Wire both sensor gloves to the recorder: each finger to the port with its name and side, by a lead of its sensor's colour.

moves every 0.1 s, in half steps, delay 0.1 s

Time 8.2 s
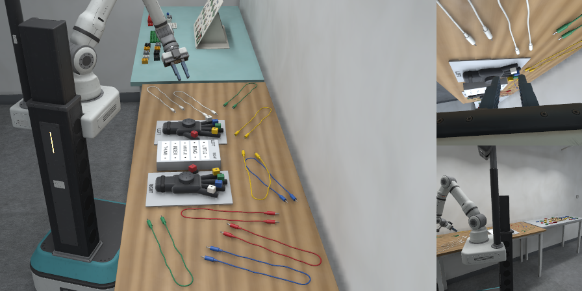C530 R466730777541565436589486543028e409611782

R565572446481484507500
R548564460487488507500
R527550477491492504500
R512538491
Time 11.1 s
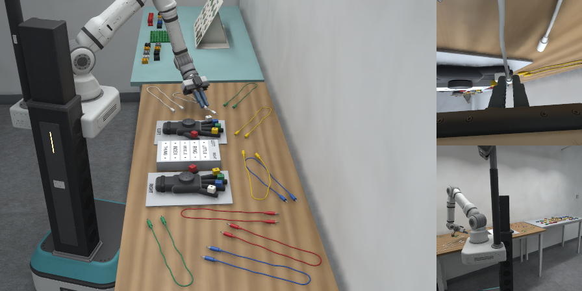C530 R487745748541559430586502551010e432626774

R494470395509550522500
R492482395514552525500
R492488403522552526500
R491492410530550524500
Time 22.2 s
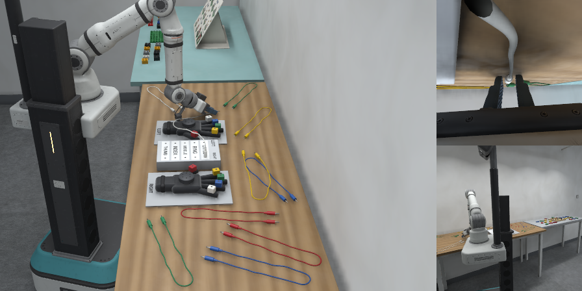C530 R496759763568557546444500583015e447633736

hold
hold
hold
R500480500
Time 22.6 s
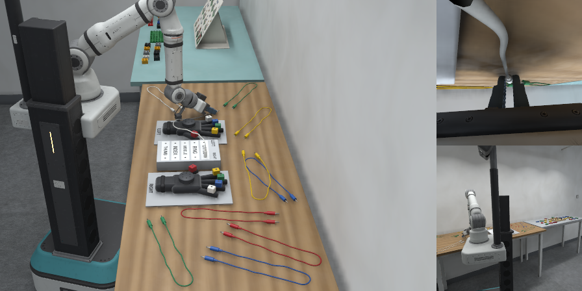C530 R496759763568557546444500583010e447633736

R500454500
R500426500
R499406496502498500500
R503388485505496497500
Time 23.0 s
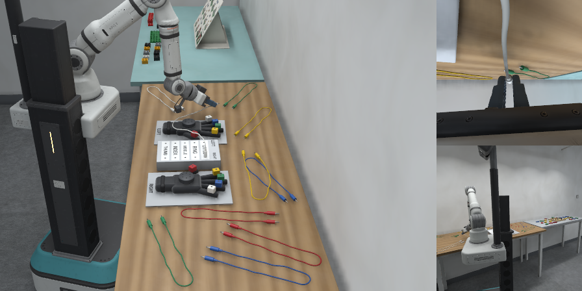C530 R496748763568557546444500583010e441625736

R502380467506496492500
R506390437510496489500
R508410412512496491500
R510440393513494495500
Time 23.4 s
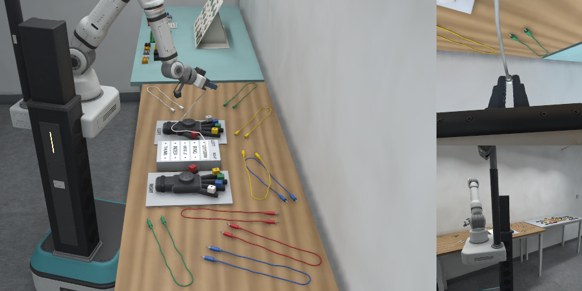C530 R497724753569550551441499581010e424609729

R509464383510492500500
R508478377507488503500
R506484377503484505500
R504488378496478509500
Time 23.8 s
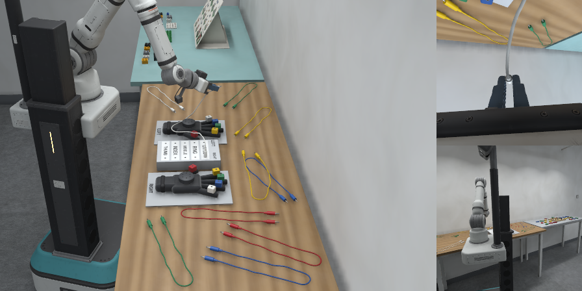C530 R498716727565547560435493576010e418607713

R504490378489474513500
R502492378481470517500
R500494377473468523500
R500496377465470527500
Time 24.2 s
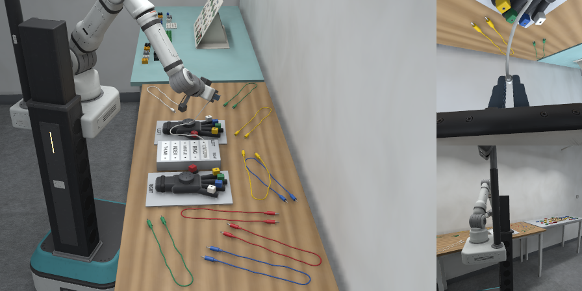C530 R498714700547559566422492562010e417612700

R500496379460474530500
R499498381454478531500
R498496379451484534500
R500496379447490535500
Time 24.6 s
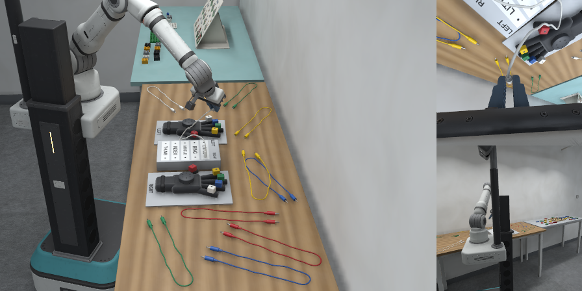C530 R497713673519585550414490551010e420617693

R500496379445494536500
R501492381444498534500
R503490380444502532500
R504492378443508528500
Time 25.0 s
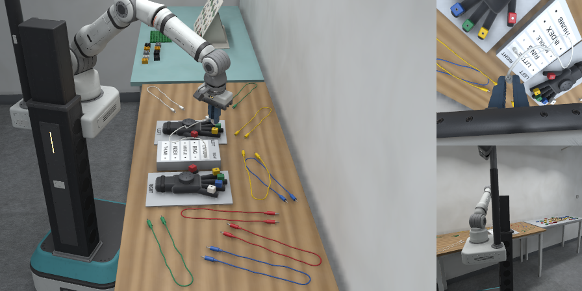C530 R496712646494599513416487554010e427625691

R504498376442512526500
R504512378444512523500
R504534386448514523500
R503570407454512523500
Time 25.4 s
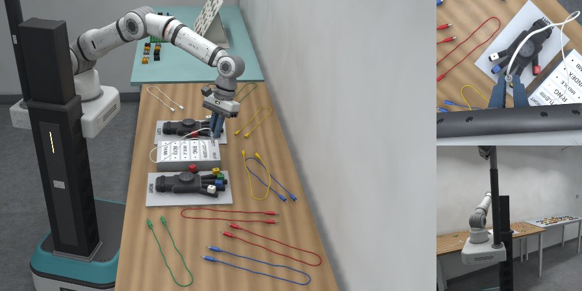C530 R496712619474593475424496565010e435638687

R501598434464508523500
R503604469479502515500
R503592493
R501568504
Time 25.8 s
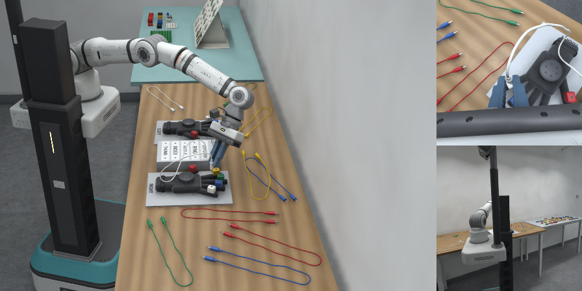C530 R496731607460582458428501570010e443661682

R501548504500500500500
R502526501
hold
hold
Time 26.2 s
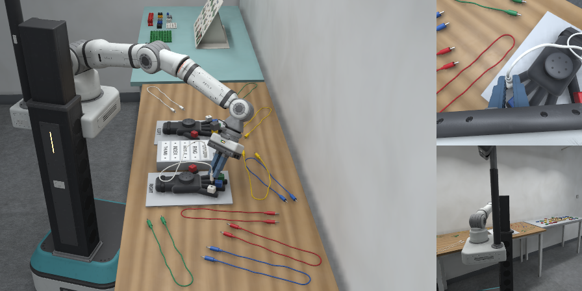C530 R496740607460581458428501570010e445666682

hold
hold
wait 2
R498504500
R498508500
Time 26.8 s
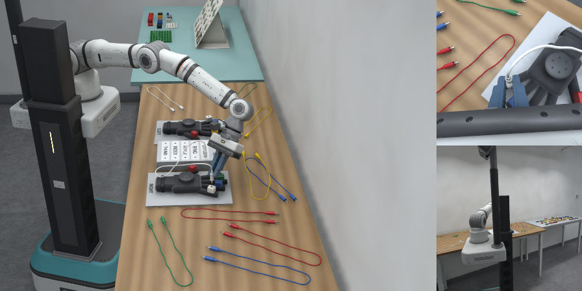C530 R496739607460582458428501569010e445666682

R498510499
R498512500
R500512500
R500512502
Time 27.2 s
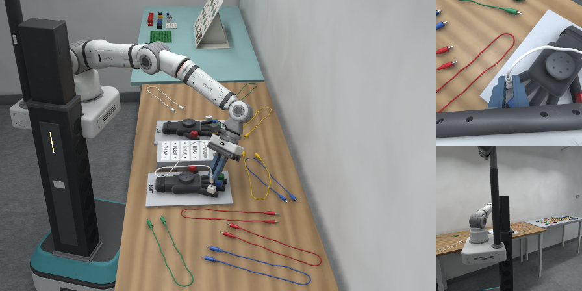C530 R495741607460582458428501570010e445667681

R500510500
R500510500
R500512500
R500516500
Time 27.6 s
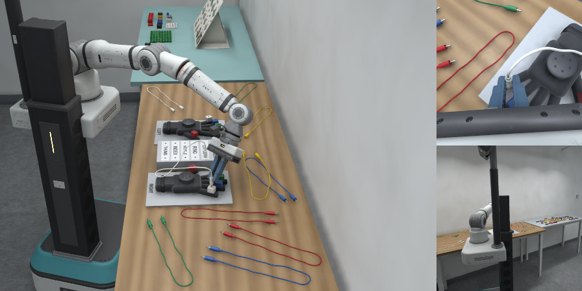C530 R495743607460581458428501570010e445668681

R500518500
R500518500
R500522500
R500526500
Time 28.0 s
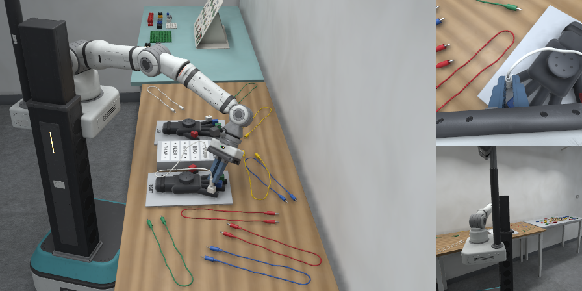C530 R496745607460581457428502569010e445670681

R500528500
R500532500
R500536500
R500534500
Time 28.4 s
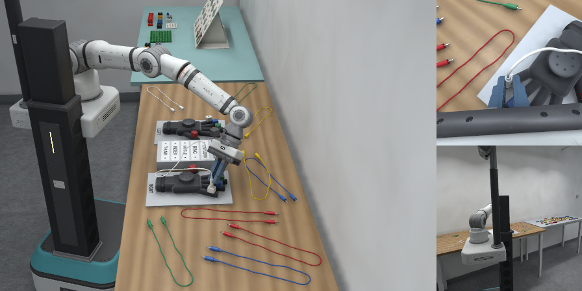C530 R496746607460581456428502569010e446671681

R498534500
R501502498500500500500
R500500498502500500500
hold
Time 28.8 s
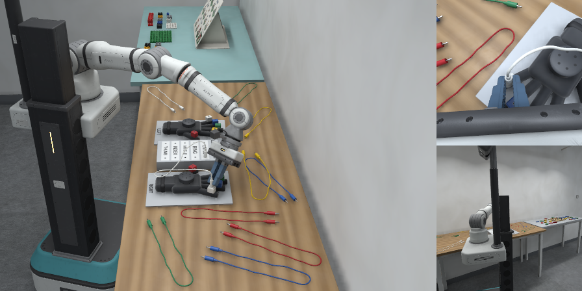C530 R496747607459580456428501569010e446672682

hold
hold
R500498500500500500500
R500498500500500500518
R500500500502500500500
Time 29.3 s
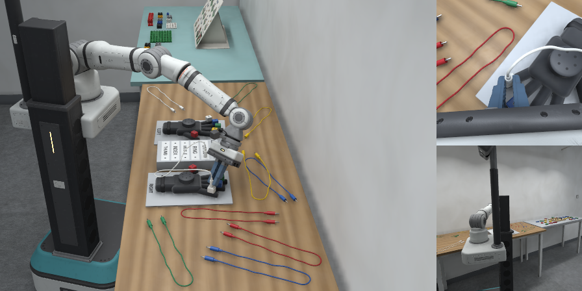C530 R496747607460581457428501569010e446671681

hold
hold
R500500500
hold
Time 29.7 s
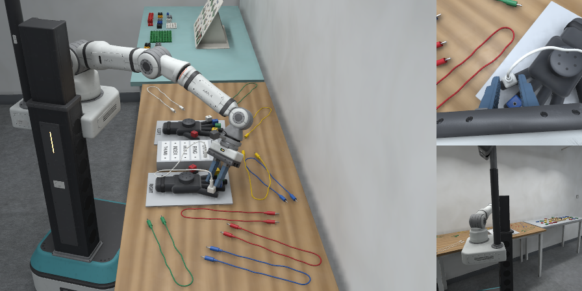C530 R496747607460582458428501569028e445671681

R500498500
R506484509
R517466519
R528440532
R537422543
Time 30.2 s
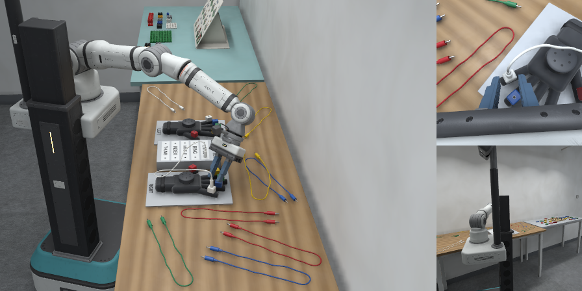C530 R498742609460582458428501569028e446670682

R544408557503492503500
R546408573506482507500
R540418591509468514500
R529438604513458522500
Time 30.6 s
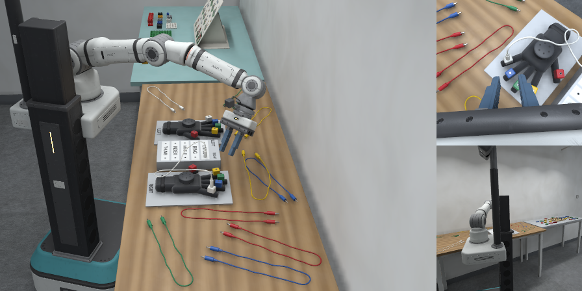C530 R508723623461581457422496562028e449663690

R518462611518454531500
R508484613521452536500
R500500613523452538500
R495506610524450540500
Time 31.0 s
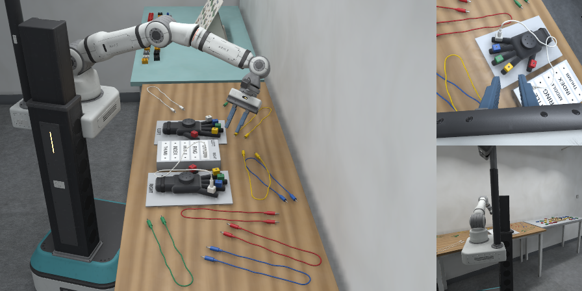C530 R511717646459579454409470530028e450651703

R493510609522450540500
R494512606522450540500
R494512604522450542500
R495512602522448542500
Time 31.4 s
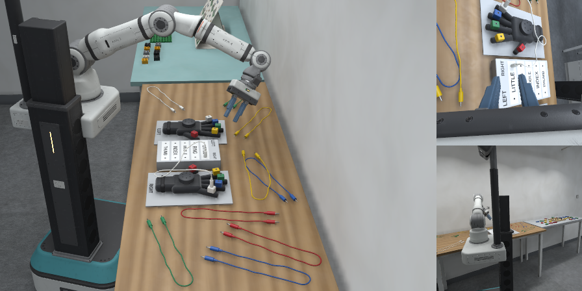C530 R511719670454573450419442489028e451645716

R495512602522448542500
R495510602522450542500
R495510602522450542500
R497512601523448544500
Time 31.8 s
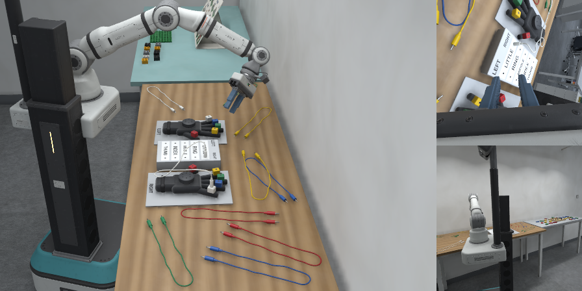C530 R510721692452567444452426452028e453644729

R497512601523448544500
R498512603520450542500
R498512603520450542500
R496510604518450543500
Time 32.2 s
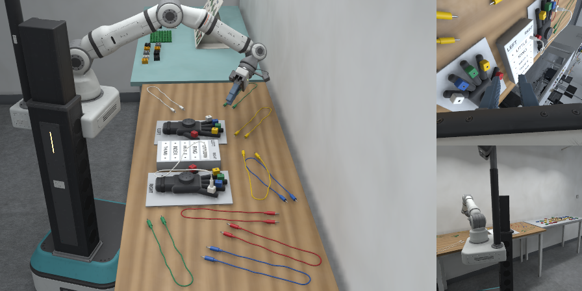C530 R510724714454562436499428431028e454645742

R498512605518450543500
R498512607518450543500
R499512609516450541500
R499512609515450540500
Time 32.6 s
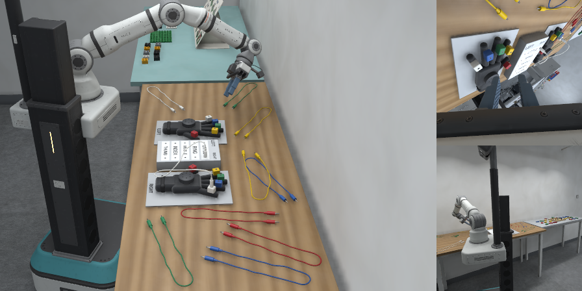C530 R510726737461557428547445430028e453649757

R498514613513452540500
R501516617513452538500
R499518619512454534500
R500518621512454532500
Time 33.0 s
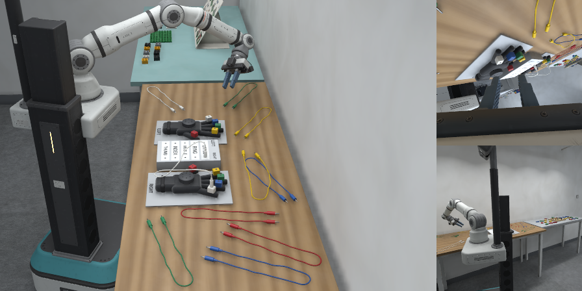C530 R510729762472555422581471450028e451655772

R499532619511456528500
R501548617510460526500
R500562588507468523500
R501570555504478518500
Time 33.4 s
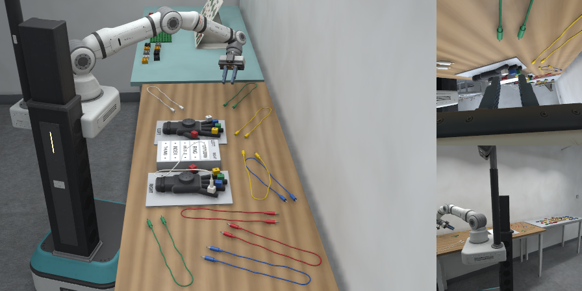C530 R511737787484557419597493476028e447667787

R500564525502488510500
R499548506501496504500
R500526500
R501510498500500500500
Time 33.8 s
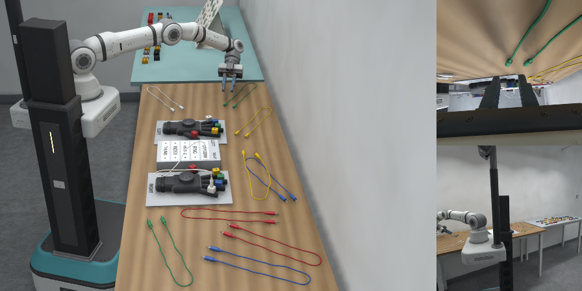C530 R511749792487557419599500484028e446681792

hold
hold
hold
hold
R496510482
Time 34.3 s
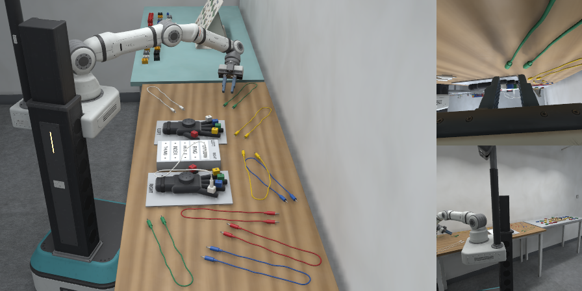C530 R511750792487557419599500484028e447682792

R494520466
R493526454
R495530454500498500500
R496528466
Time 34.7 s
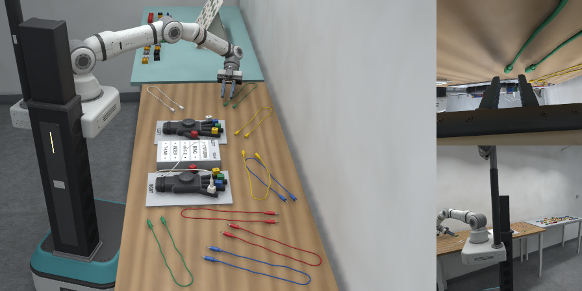C530 R510754785487557419599500484028e448678790

R497524478
R498516490
R499508496500500500472
R500502500
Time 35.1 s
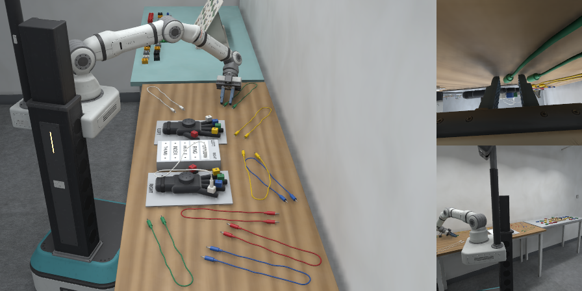C530 R509759781488557418599500485028e449676788

hold
hold
hold
hold
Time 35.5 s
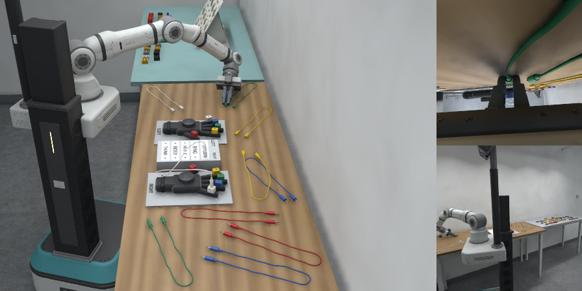C530 R509759781488556418599500485010e449677788

hold
hold
R500480500
R499456496
R494430483505502503500
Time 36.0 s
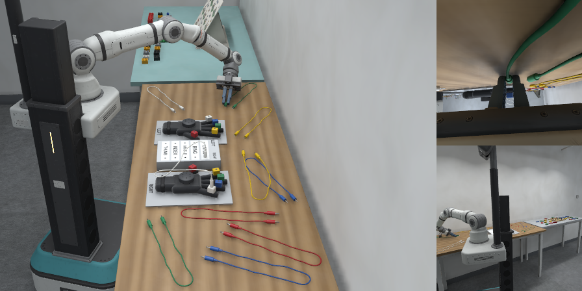C530 R509758781488556418599500485010e448676788

R484422465509504510500
R471428439520506522500
R460446417530508532500
R455466406539512536500
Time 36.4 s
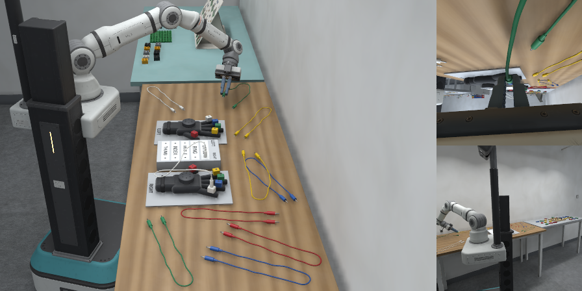C530 R506743773481561423598509483010e447657781

R453482406545514535500
R456490410552514531500
R457492412557514524500
R459492413559516515500
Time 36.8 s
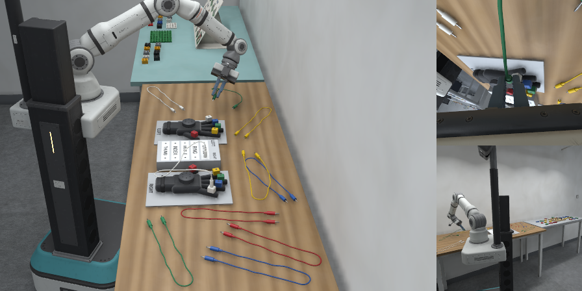C530 R496738753458575449591539483010e447639762

R462490416560518509500
R464490418560520500500
R466490416560522492500
R469490413556522483500
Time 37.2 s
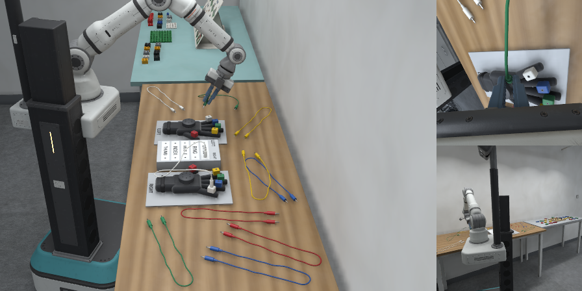C530 R487737735449586492586550492010e443628738

R471488412550524476500
R473488410545528471500
R474488406537530467500
R472488400528530463500
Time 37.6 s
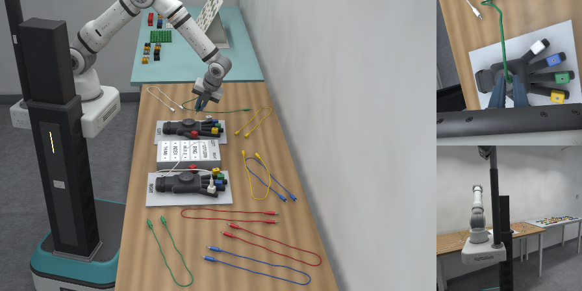C530 R479734717467588534592537492010e433619716

R471488396522532462500
R472492389514534464500
R472502389507532468500
R475520409503526477500
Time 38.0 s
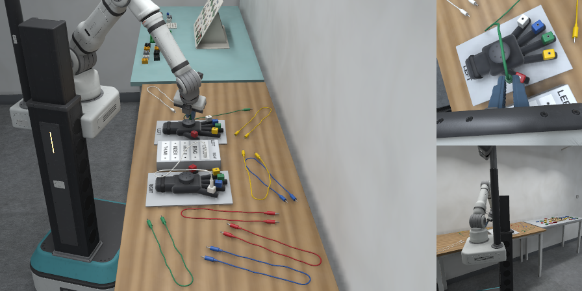C530 R473732694503585553596513474010e419614698

R480536433501520485500
R489542463501510494500
R497536486
R500520500
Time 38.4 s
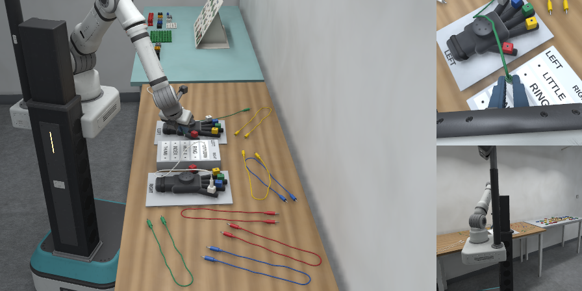C530 R468738679522582553592502460010e414617688

R500506502
hold
hold
hold
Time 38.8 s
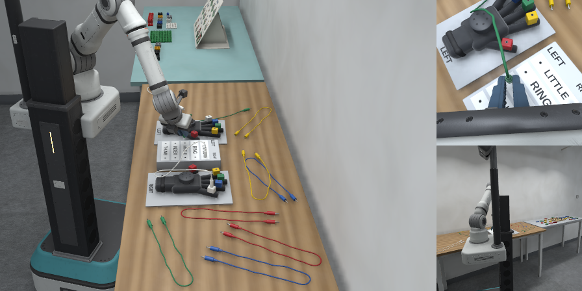C530 R468741679521582553592502460010e416618687

R502504500
R502508501
R502510501
R500510500
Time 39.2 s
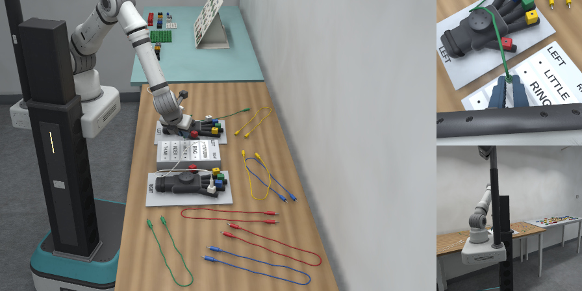C530 R469742679521582553592502460010e416619686

R500510500
R500512500
R500512500
R500512500
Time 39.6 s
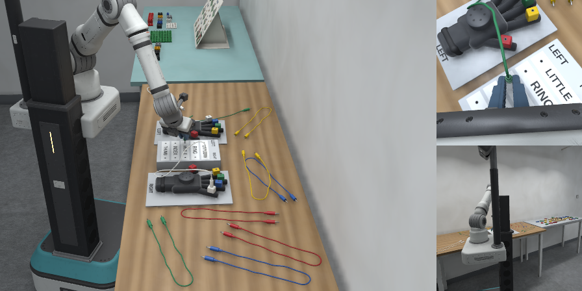C530 R469745679521582553592502460010e417620685

R500512500
R500514500
R500514500
R500516500
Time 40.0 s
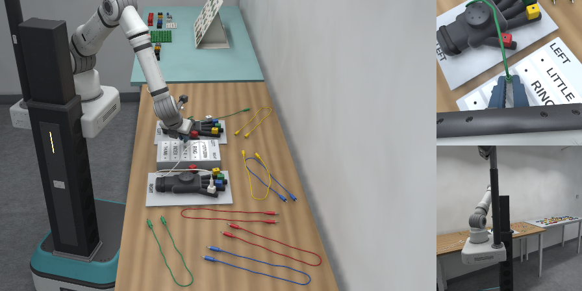C530 R469746679522582554592502460010e418622684

R500520500
R500524500
R500526500
R500524500
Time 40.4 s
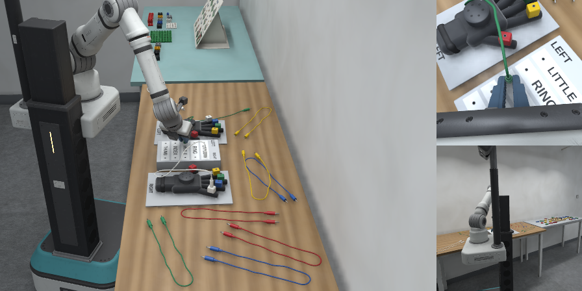C530 R469748679522581554592502460010e419623683

R500526502
R502500500500500500500
R502498500499500502500
hold
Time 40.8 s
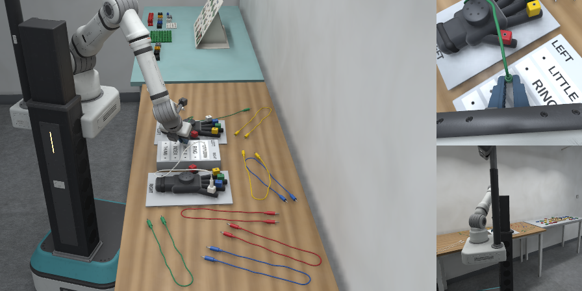C530 R469749679522581555592502461010e419624683

hold
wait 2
R500498500500502500518
hold
R500498502498500500500
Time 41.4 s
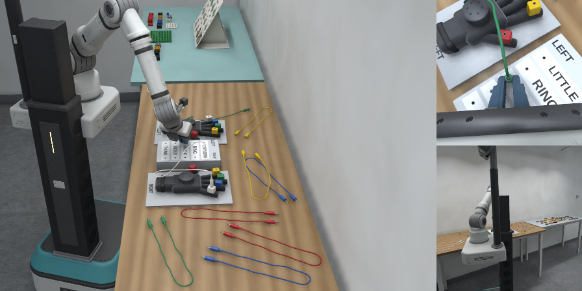C530 R469749679521582554592502460010e419623683

hold
R500500500500500500500
hold
R500496498
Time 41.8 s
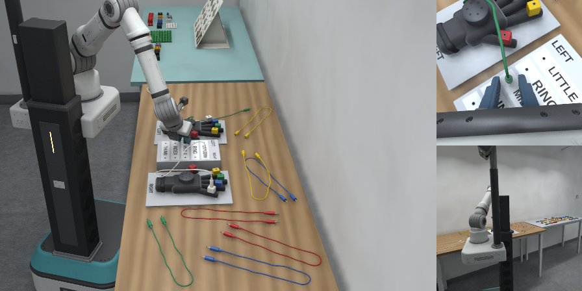C530 R469748679521582553592502460028e419623684

R495480489
R490460474
R484434457
R482416451500504500500
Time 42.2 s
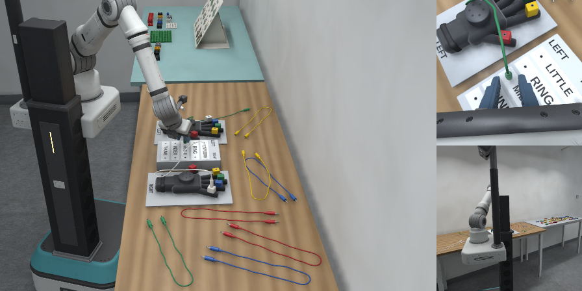C530 R468744676521582553592502460028e416621684

R490402457502522500500
R503398477506540501500
R523416519515552505500
R541442560523558511500
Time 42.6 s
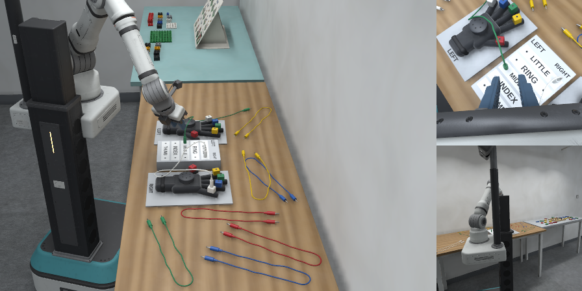C530 R466724668530581551584503446028e405611688

R550468581531560517500
R548484583538558520500
R545494578540558523500
R542498574543556525500
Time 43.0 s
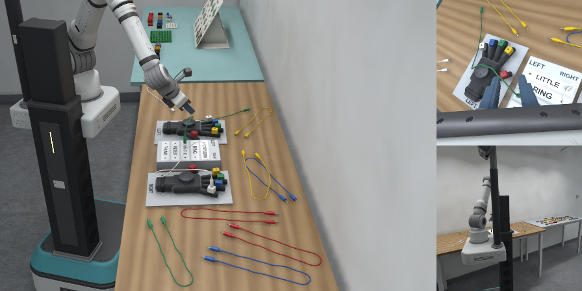C530 R475716683543574551552526419028e404605697

R540498575543556525500
R539498571543556527500
R539498569544554529500
R539498569544554529500
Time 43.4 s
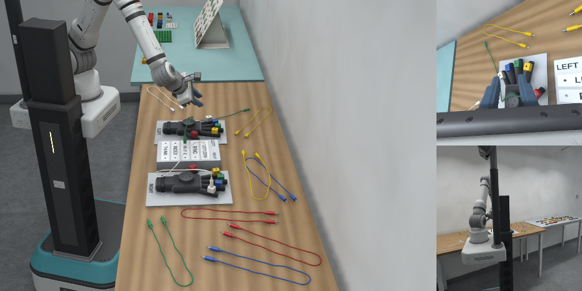C530 R485715699552567553509558419028e407604703

R536498567544552529500
R536496567546552528500
R538498567546552530500
R538498567546550530500
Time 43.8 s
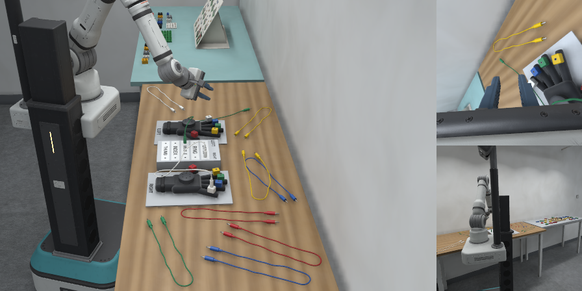C530 R493715713559561552466578447028e411604709

R536498567548548530500
R537498569548548530500
R539498571549548532500
R540498573550546531500
